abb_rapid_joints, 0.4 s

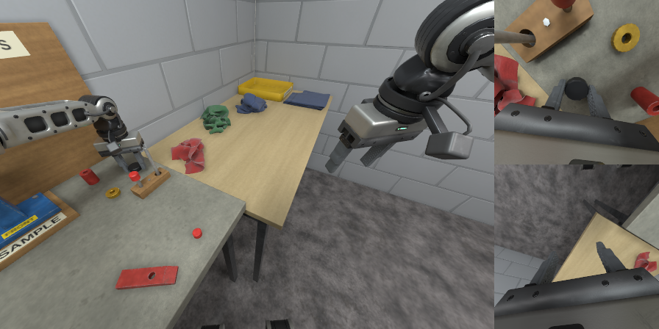R joints 112 64 -89 128 -78 94 -125, 359 -223 195, 18 4 -98, -18 98 0, 72. L joints 93 42 -107 58 -80 78 -152, 561 360 25, 0 0 -100, -25 97 0, 41. Torso joints 392. Base. Head -3 42. Camera 124 -5 411, 74 -4 -67, -5 -100 0
T_ROB_R: MoveAbsJ [111.8,63.7,-88.8,127.6,-78.0,94.1,-125.3], vmax, fine, tool0;
T_ROB_R: g_MoveTo 72.4;
T_ROB_L: MoveAbsJ [92.6,42.4,-107.3,57.6,-79.9,78.2,-151.5], vmax, fine, tool0;
T_ROB_L: g_MoveTo 40.9;
Set_torso [391.5];
Set_base [0.0,0.0,0.0];
Set_head [-3.1,42.0];

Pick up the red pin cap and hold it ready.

T_ROB_R: MoveAbsJ [109.5,49.7,-90.0,132.0,-82.5,87.4,-112.6], vmax, fine, tool0;
T_ROB_R: g_MoveTo 47.9;
T_ROB_L: MoveAbsJ [102.2,46.8,-105.4,64.3,-79.7,88.0,-149.2], vmax, fine, tool0;
T_ROB_L: g_MoveTo 30.9;
